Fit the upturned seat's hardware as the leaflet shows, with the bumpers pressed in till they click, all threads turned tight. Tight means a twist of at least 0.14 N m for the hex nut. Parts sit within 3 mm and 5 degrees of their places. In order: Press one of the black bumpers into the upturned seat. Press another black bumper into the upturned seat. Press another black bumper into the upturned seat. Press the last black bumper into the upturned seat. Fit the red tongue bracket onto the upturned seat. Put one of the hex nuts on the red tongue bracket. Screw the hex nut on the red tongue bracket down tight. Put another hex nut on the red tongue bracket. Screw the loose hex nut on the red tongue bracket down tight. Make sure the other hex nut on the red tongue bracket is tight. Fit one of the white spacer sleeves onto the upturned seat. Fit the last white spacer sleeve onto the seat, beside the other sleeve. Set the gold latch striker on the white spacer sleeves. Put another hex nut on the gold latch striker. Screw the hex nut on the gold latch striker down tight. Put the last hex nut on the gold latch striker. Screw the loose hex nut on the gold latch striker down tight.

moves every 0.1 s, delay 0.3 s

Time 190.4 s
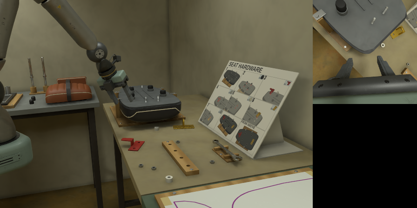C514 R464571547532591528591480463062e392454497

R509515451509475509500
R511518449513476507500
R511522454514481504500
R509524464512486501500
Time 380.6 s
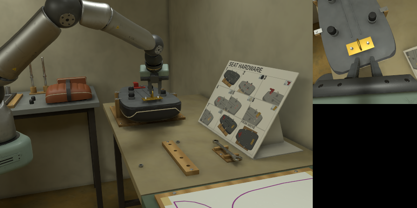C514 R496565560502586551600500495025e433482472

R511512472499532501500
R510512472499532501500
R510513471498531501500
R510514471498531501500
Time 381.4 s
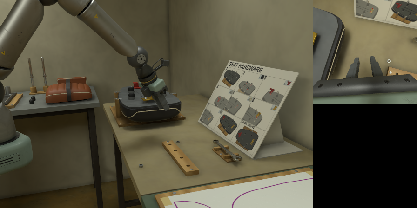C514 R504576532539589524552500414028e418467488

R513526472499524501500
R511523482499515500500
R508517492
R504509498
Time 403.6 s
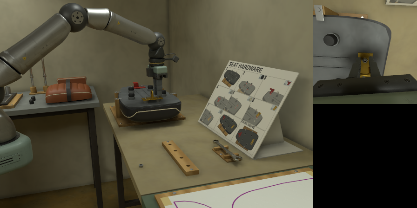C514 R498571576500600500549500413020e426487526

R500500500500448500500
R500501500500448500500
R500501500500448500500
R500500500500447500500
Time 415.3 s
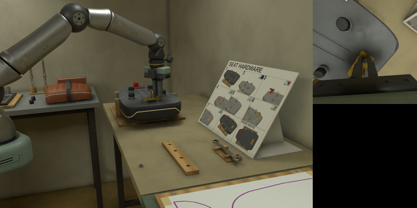C514 R498573576500600500573500432012e428488525

R500501500500545500500
R500501500500539500500
R500501500500528500500
R500501500500518500510
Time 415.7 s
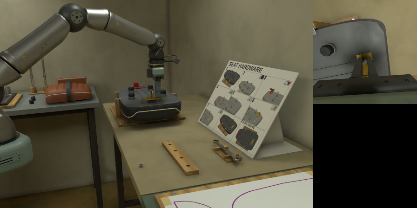C514 R498573576500600500504500400012e425487529

R500501500500509500509
hold
hold
R500499500500497500500
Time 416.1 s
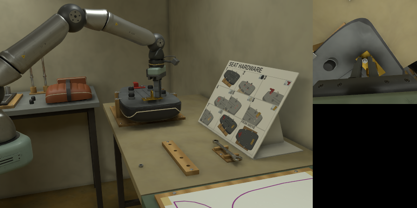C514 R498573576500600500466500406022e423488531

R500498500500482500500
R501496500500465500500
R501497500500455500500
R500499500500450500500
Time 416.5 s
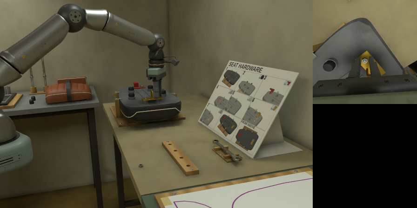C514 R498573576500600500471500404021e423488531

R500500500500448500500
R500500500500448500500
R500500500500448500500
R500500500500448500500
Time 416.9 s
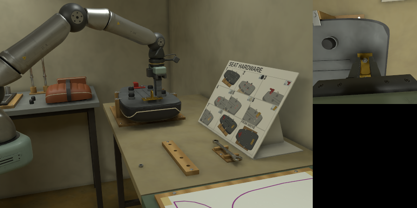C514 R498572576500600500540500408021e426487528

R500500499500448500500
R500500500500448500500
R500500500500448500500
R500500500500448500500
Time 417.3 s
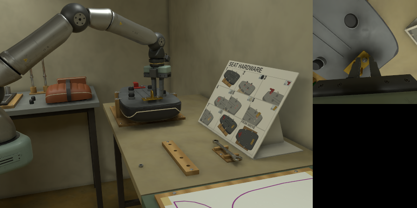C514 R498572576500600500594500465021e429488524

R500500500500448500500
R500500500500449500500
R500501500500454500500
R500503500500461500500
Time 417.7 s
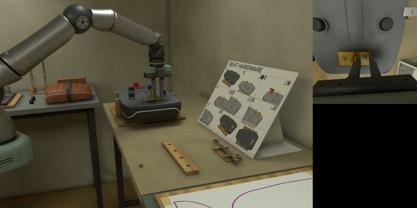C514 R498572576500600500590500543021e432489519

R500503500500472500500
R500502500500482500479
R500501500500491500500
R500501500
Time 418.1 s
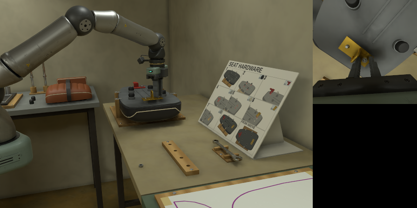C514 R498572576500600500545500589021e434491516

hold
R500501500500503500500
R500501500500518500500
R500501500500534500500
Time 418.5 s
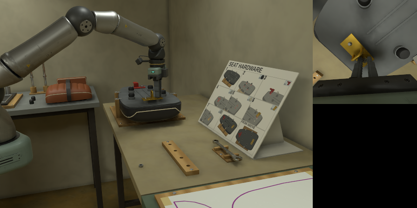C514 R498573576500600500534500594012e435491515

R500501500500545500500
R500501500500550500500
R500501500500551500500e495498506
R500501500500551500500
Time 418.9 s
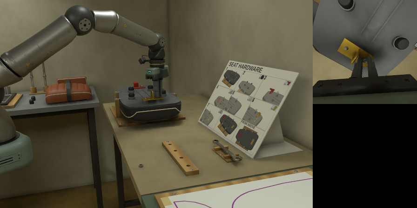C514 R498573576500600500565500576012e434490517

R500501500500552500500
R500501500499552500500
R500501500499552500500
R500501500500551500500
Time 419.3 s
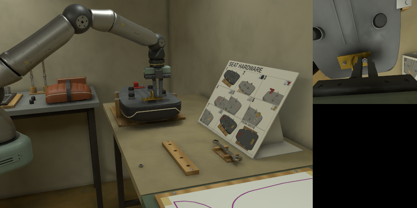C514 R498573576500600500600500507012e431489520

R500501500500551500500
R501501500500551500500
R501501500500545500500
R501501500500538500500
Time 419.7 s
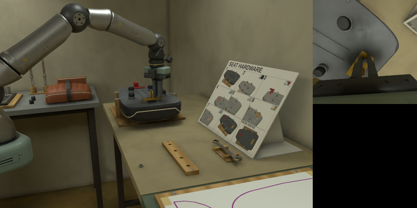C514 R498573576500600500575500434012e428488524

R501501500500528500500
R501501500500518500500
R501501500500509500500
hold
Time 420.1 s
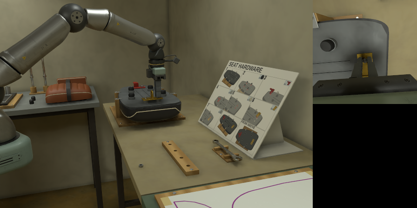C514 R498573576500600500520500402012e425488528

hold
R501501500500499500510
R501501500500499500509
hold
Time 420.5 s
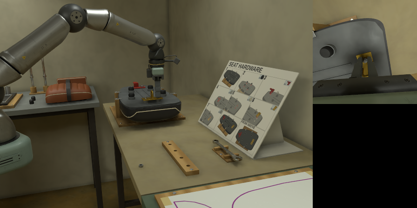C514 R498573576500600500508500400012e425488529

hold
R500499500500497500500
R500498500500482500500
R500496500500465500500
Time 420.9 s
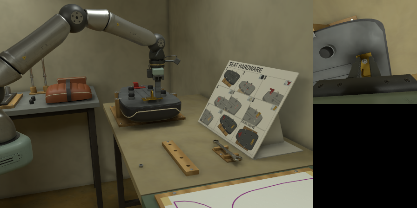C514 R498573576500600500508500400021e425488529

R500497500500455500500
R500499500500450500500
R500501500500448500500
R500501500500448500500
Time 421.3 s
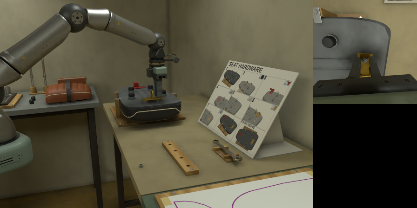C514 R498572576500600500544500410021e426488528

R500500499500448500500
R500500500500448500500
R499500500500448500500
R500500500500448500500
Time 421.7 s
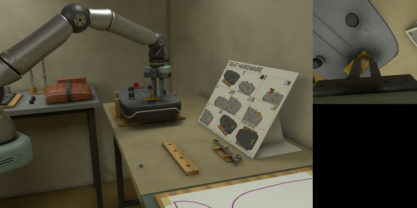C514 R498572576500600500595500468021e429488524

R500500500500448500500
R500500500500447500500
R500500500500448500500
R500501500500449500500e509505489
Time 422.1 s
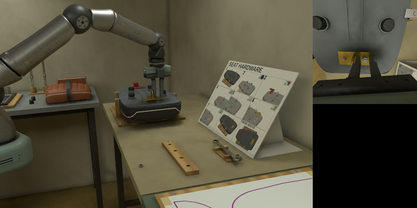C514 R498572576500600500589500546021e431489520

R500502500500454500500
R500502499500461500500
R500502500500472500500
R501502500500483500479
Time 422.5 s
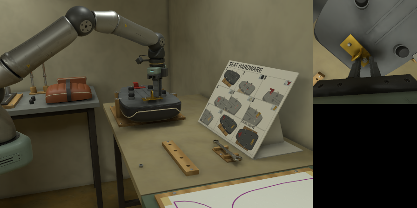C514 R498572576500600500530500596021e435491515

R500502501500491500500
hold
hold
R500501500500504500500
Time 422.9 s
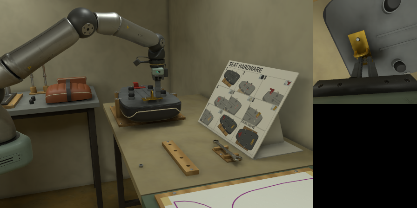C514 R498573576500600499492501600012e437492513

R500501500500519500500
R500501500500536500500
R499501500500546500500
R500501500500552500500
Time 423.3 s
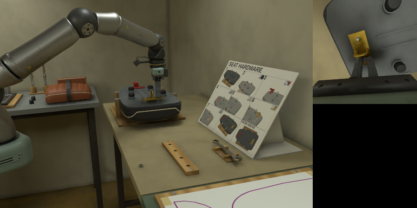C514 R498573576500600500497500600012e437492513

R500501500500554500500
R500501500500554500500
R500501500500553500500
R500501500500553500500
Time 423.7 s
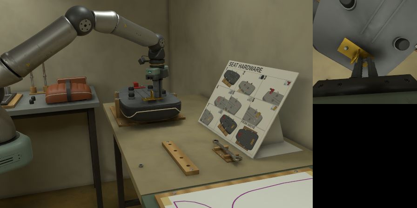C514 R498573576500600500565500576012e434491516

R500501500500554500500
R500501501500553500500
R500501501500547500500
R500501501500540500500
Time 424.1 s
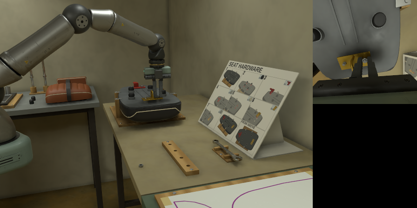C514 R498573576500600500600500505012e431489521

R501501500500529500500
R501501500500520500500
R501501500500518500500
R501501500500518500500
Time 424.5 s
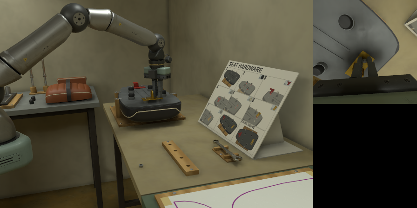C514 R498573576500600500581500441012e428488525

R501501500500518500500
R501501500500518500500
R501501500500519500500
R501501500500519500500
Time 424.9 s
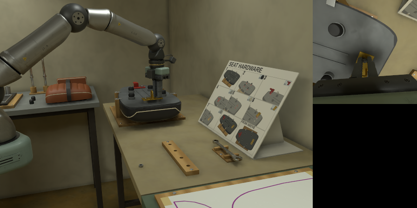C514 R498573576500600500562500422012e427488526

R501501500500519500500
R501501500500518500500
R500501500500512500500
hold
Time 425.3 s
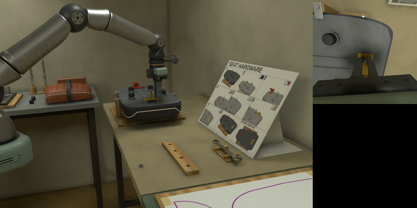C514 R498573576500600500539500408013e426488528

hold
R500501500500501500510
R500501500500501500507
hold
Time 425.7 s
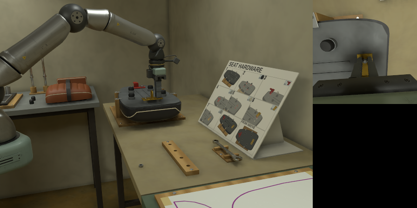C514 R498573576500600500526500404013e425488529

hold
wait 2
R500490500
R500480498500501499500
R499472490501503497500
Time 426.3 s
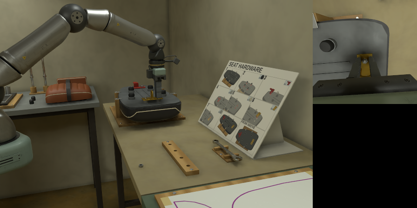C514 R498573576500600500525500403020e425488529

R496471478502505494504
R494479460502508490500
R492490446502511488504e467457467
R491498439502513486500
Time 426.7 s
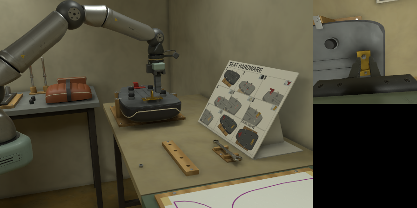C514 R498566574502600501523500403020e423483527

R490503437502514485500
R489508437501515486500
R491511437499516488500
R491513437498517490500
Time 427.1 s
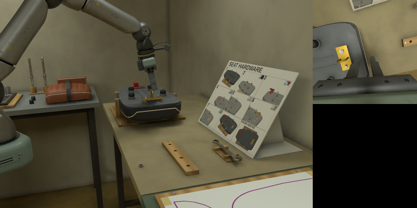C514 R494560552521598502508500400028e408465515

R490514437498517491500
R490516437498517494500
R490519438499517496500
R491521439499516499500
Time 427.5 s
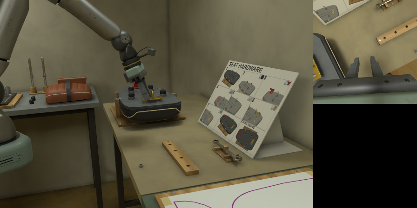C514 R489564524539592494483500401028e395457508

R491523440499514501500
R493526441500513501500
R494529444501512501500
R498530453501509501500
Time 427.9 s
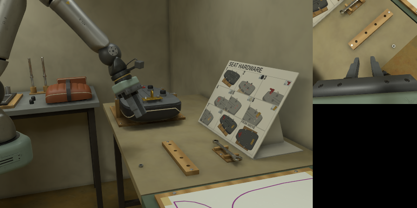C514 R483572497542589482459500409028e394456507

R502529465500506501500
R504522480
R504514491
R502506498
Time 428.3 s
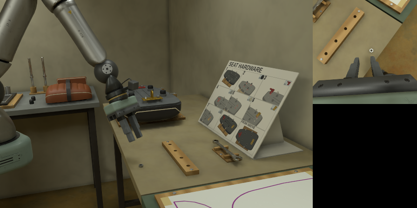C514 R480585472537590476443501418028e406461503

R501502500
hold
hold
R503507498
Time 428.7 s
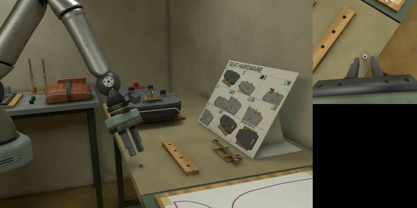C514 R481592467535590475441500419028e413465502

R506515496
R507518495500499500500
R506516496
R505511497
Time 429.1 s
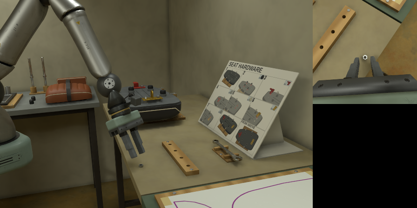C514 R482594466535590475441500419028e414466502

R503507499
hold
hold
R500500500500500499472
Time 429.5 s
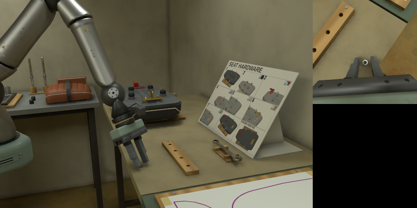C514 R484600464536590475442500418028e421470501

hold
R500500500
hold
hold
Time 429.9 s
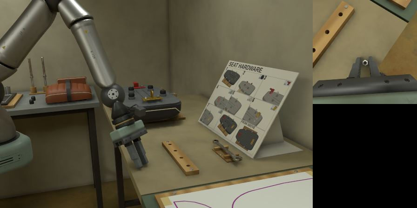C514 R484601464536590475442501418012e421471501

hold
R499492502
R497483507499498501500
R496475518499494502500
R496470530499490502500
R497469543499485503500
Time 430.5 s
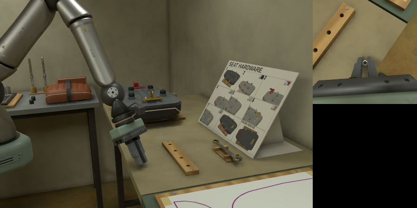C514 R484598465536590475443500418012e420470501

R498471551499480504500
R499474555499477504500
R499477557500475504500
R499480558500473504500
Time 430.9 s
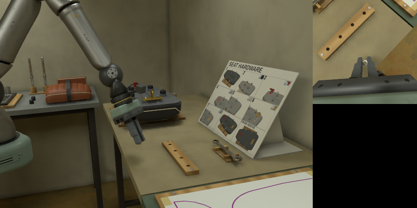C514 R483586481537591480459497409012e408462502

R499481557501471503500
R499483557501470502500
R500484557502470501500
R500486557503471501500e508502488
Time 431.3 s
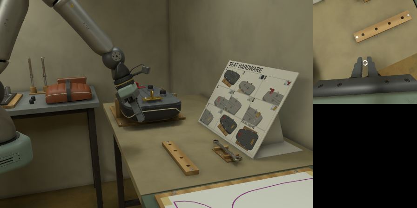C514 R483576506536593494498495400012e400457499

R499486557503471501500
R499487558504471500500
R499489561504471499500
R500491561504473498500
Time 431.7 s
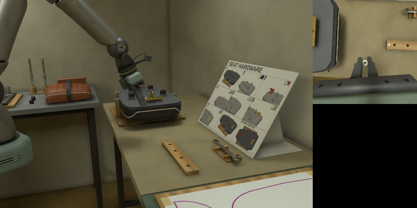C514 R484568531533593513543497410012e400457494

R500494559505476497500
R500498552504481498500
R500503541503487498500
R500508525502493499500
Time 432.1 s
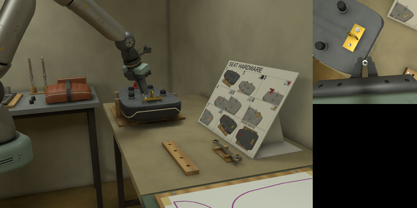C514 R485564558526592531577500436012e408461493

R500509510
R500506502
R500502500
hold
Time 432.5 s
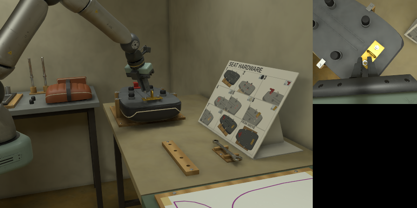C514 R485565573521590538586501450012e416466497

R500500500500499500500
R500500500
hold
hold
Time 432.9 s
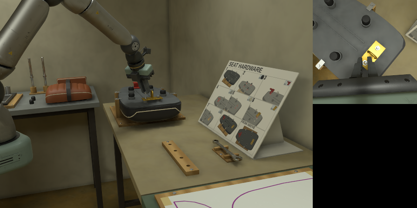C514 R485566574522590538586501450012e417467497

R500502500
R500503500
R500504499
R500504499
R501504500
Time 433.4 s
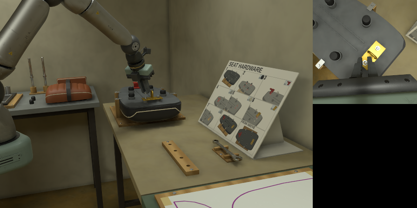C514 R485567574521590539587501450012e417467497

R501505500
R500505500
R500504500
R500504500
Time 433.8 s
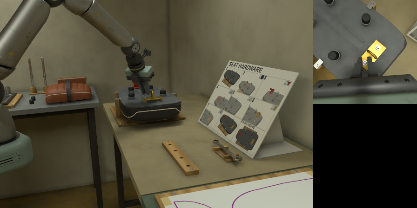C514 R485568574521590539587501450012e418468497

R500504500
hold
R500500500
hold
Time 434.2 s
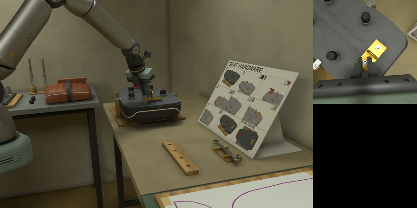C514 R485570574521590539587501450012e419468497

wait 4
R501500500500502500500
R501501500500512500500
R502501500500522499500
R502502499499530500500
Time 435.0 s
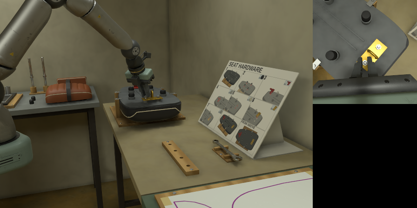C514 R485571574521590539587501450012e419469498

R502502499500535500500
R502502498500538500500
R502501498500539501500
R501501498500540500500
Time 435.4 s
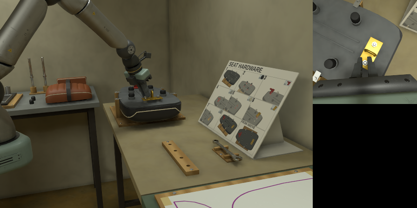C514 R486571573532590530568500427012e411465508

R501501498501542500500
R501501498501540500500
R500501498500532500500
R500501499500521499500
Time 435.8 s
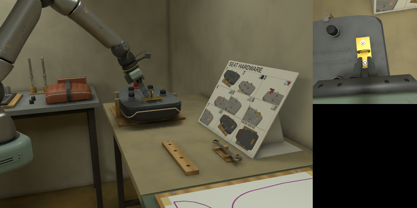C514 R486571572543590506515500401012e399466528

R500501500500509499500
R500501500500502500500
hold
hold
